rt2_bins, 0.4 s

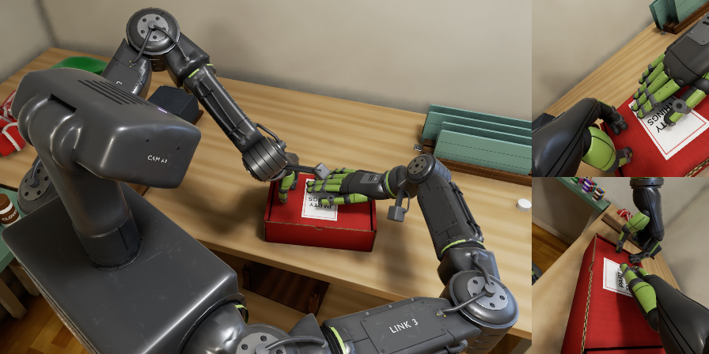R 505 -54 847, -3 17 -99, -20 96 17, 29, tips 55 104 74, 27 143 97, 5 153 103, -17 144 99, -40 123 85. L 437 68 888, 3 1 -100, -90 -44 -3, 26, tips 14 -26 124, 24 -67 126, 6 -67 125, -10 -40 66, -21 -39 60. Base. Camera -91 -366 1618, 51 48 -71, 67 -74 -2

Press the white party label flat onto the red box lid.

0 143 106 122 128 128 128 169 128 128 128 128 128 128 125 132 122 128 128 128 128 128 128 127 128 128 128 128 128 181 129 127 128 128 128 128 128 128 128 128 128 128 128 128 128 128 128 128
